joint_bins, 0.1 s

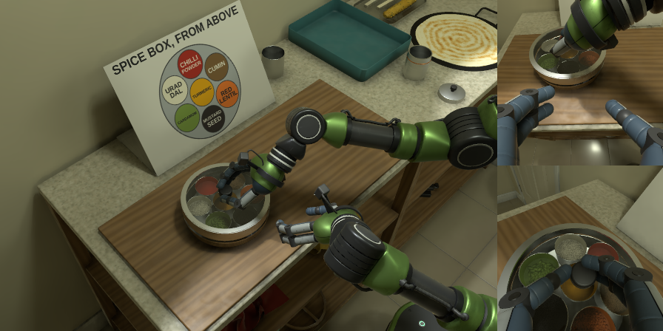R joints -27 26 75 40 -66 56, 690 149 103, 72 30 -63, 52 -83 20, 17, tips 0 -18 145, 12 10 144, -12 23 148. L joints 12 -11 127 54 -96 51, 504 169 142, 74 -21 -64, -37 -92 -12, 62, tips 0 40 145, 12 -38 147, -12 -40 147. Torso joints 649. Camera 304 726 990, 32 -57 -76, -87 -48 -1

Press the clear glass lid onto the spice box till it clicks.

128 128 128 128 128 128 6 128 126 128 128 128 128 128 129 128 128 128 128 128 128 128 125 128 128 128 128 128 128 128 128 128 128
